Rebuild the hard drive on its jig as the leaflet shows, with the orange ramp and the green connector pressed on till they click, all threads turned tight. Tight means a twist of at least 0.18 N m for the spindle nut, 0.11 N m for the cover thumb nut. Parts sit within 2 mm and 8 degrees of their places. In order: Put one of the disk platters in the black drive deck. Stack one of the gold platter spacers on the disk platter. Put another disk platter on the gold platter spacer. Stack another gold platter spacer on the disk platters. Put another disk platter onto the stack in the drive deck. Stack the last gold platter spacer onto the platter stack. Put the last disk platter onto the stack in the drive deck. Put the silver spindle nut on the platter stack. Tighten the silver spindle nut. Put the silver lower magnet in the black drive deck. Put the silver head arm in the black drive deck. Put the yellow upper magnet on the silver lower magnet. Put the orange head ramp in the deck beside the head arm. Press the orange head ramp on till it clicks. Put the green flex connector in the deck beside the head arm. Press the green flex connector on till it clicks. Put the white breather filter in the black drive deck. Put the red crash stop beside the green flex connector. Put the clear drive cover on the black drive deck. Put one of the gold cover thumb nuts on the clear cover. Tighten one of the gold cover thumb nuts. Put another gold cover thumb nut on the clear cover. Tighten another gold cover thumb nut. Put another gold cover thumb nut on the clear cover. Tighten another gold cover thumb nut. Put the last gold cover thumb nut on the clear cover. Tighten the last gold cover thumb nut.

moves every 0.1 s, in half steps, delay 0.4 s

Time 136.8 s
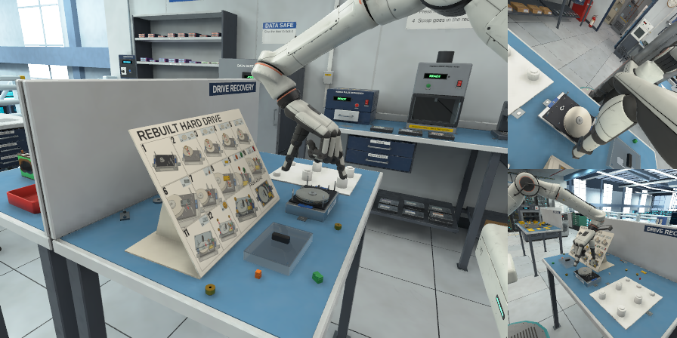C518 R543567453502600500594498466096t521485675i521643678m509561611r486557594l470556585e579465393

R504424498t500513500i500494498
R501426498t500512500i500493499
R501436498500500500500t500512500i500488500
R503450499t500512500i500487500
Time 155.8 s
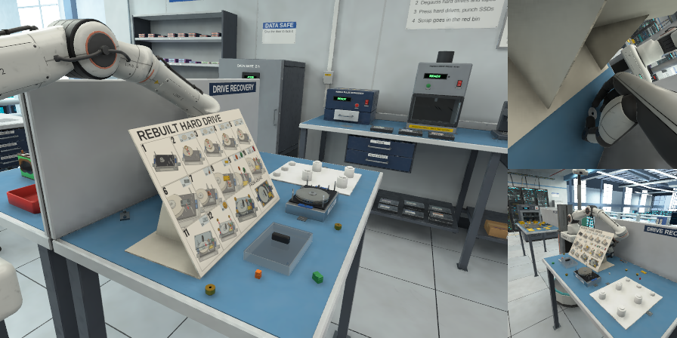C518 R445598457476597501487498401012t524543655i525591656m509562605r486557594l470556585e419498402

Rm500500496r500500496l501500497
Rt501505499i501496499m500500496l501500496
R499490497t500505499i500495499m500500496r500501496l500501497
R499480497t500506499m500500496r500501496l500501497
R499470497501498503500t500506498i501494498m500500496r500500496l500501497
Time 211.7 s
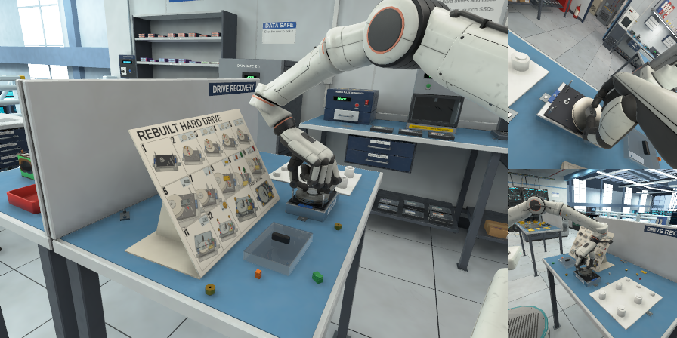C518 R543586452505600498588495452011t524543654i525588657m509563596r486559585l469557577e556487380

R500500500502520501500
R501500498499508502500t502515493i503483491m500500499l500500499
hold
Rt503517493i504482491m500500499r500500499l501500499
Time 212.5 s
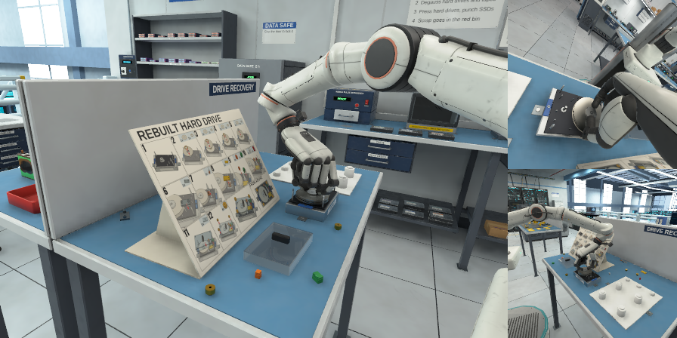C518 R543586452503600497568495427011t524544655i525588657m509563593r486560583l469558575e558497385

R502500501500502500500
R502500501500514500500t503520491i502479489m500501499r499500499l500500499
R502500501500528500500
R502500501500530500500t504521490i502477488m500501499r500501498
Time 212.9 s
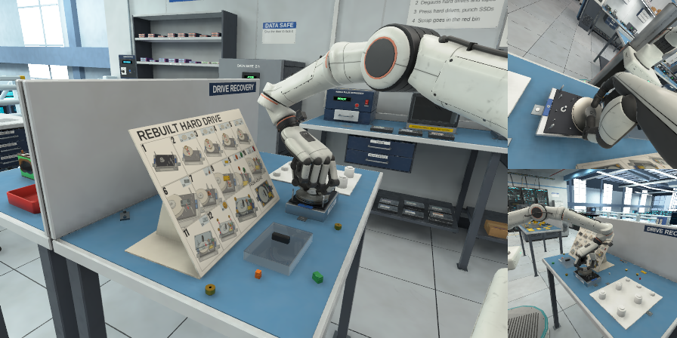C518 R543586452503600497568495427010t524544655i526588657m509563591r486560581l470559574e558497385

R501500498500526500500
R501500498502514501500
hold
hold
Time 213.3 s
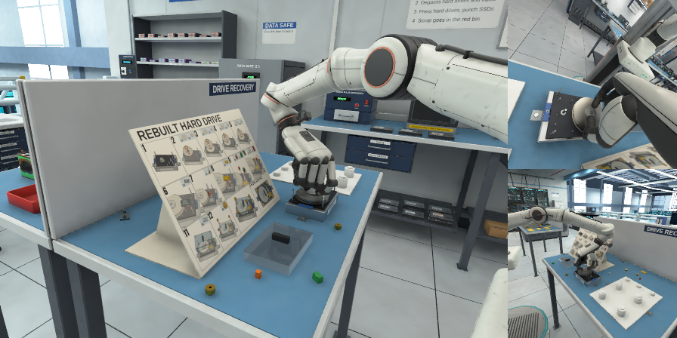C518 R543586452503600496556495417011t524544655i525589657m509564590r486560580l469559573e560502388

hold
hold
Rt502511495i502488494
Rt500501500i500499500
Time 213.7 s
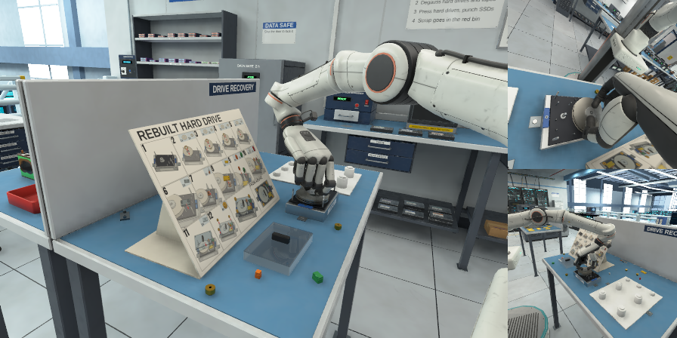C518 R543586452503600496551496414011t524544655i525589657m509564590r486561580l469559573e561502388

Rt500499500i500501500
Rt500498500i500502500
Rt500497500i500503500
Rt500496500i500503500
Rt500496500i499505500m500499506r500497504l500499502
Rm500498510r500496505l501496505
Rt500499500i500502499m500498511r500498509l501498507
Rm500499508r500499507l501499505
Rm500500505r500500504l501500503
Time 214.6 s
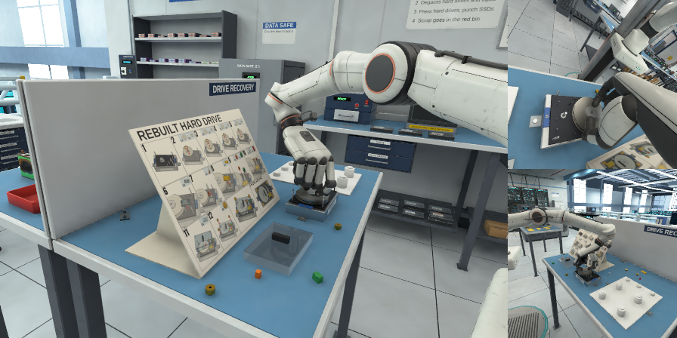C518 R542586453502600496551496414017t524540655i524593657m509564591r486560581l469559573e561502388

R501498498500498500500r500500503l500500502
R501498498500494500500m500500502r500500503l500500502
R500498496500490500500l500500503
R500496496500472500500r500500503
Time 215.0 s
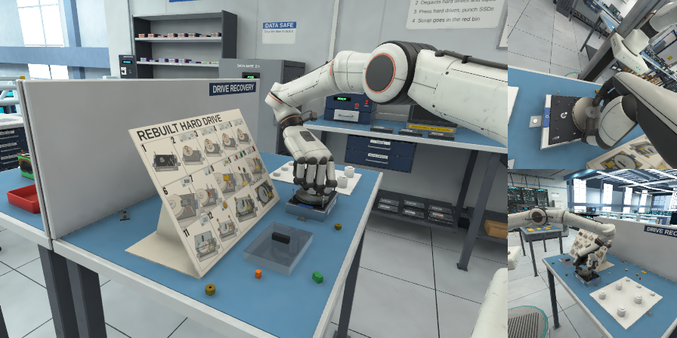C518 R543586453502600496551496414018t524538655i524595656m509562603r486557589l469556580e561502388

R502496497501444498500l501500502
R502496497501424498500
R500496496501420498500
R501496494501418498500
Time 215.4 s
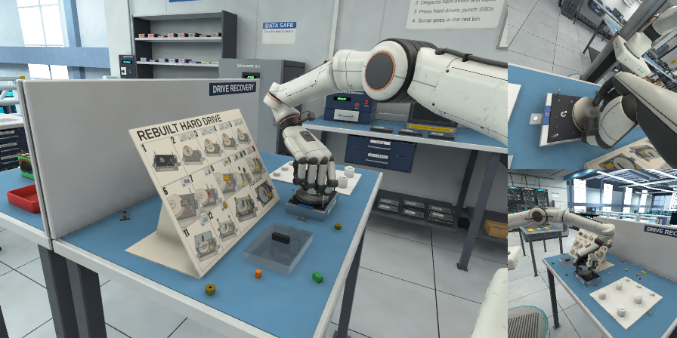C518 R543586453502600496556496418018t524539655i524595656m509562605r486557592l469556583e560501388

R503498495501418498500
R502498497501438498500
R499498497501470498500
hold
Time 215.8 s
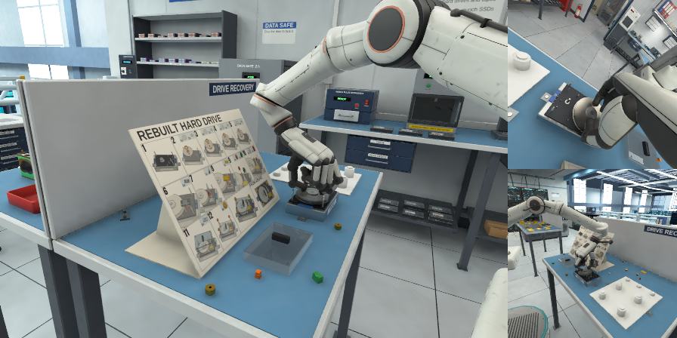C518 R543586453504600498591496460018t524539655i524595656m509562605r486557594l470556584e556487380

hold
hold
hold
Rt500505500i500495500
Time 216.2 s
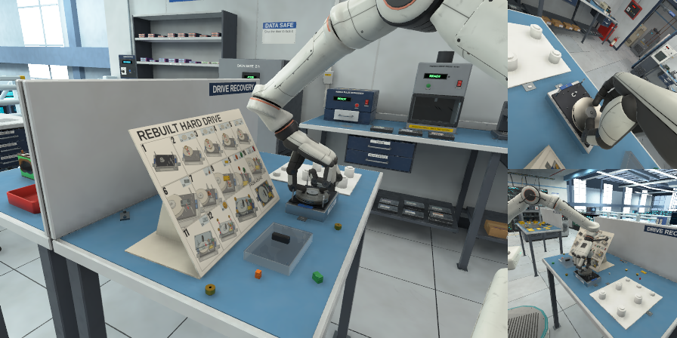C518 R543586452505600500600495496018t524539655i524595656m509562605r486557594l470556584e556474372

hold
Ri500495500
Rt500502500i500495500
Ri500495500
Rt500500499i500497499r500500499
Rt501509495i502489494m500500496r500500496l500500497
